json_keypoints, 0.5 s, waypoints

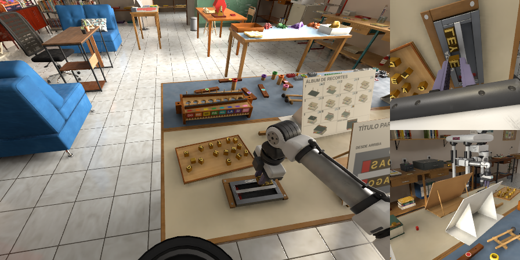R 532 -290 71, 1 0 -100, -100 -1 -1, 20. Base. Head -8 43. Camera 252 -12 606, 72 -10 -69, -14 -99 0
{"arm": {"points": [530.9, -289.5, 191.0, 551.9, -289.7, 71.1, 511.7, -290.1, 70.8]}, "base": [0.0, 0.0, 0.000], "head": [-0.141, 0.755]}

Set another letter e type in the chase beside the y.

{"arm": {"points": [530.8, -290.0, 182.5, 541.6, -290.4, 62.6, 521.4, -290.5, 62.5]}, "base": [0.0, 0.1, 0.000]}
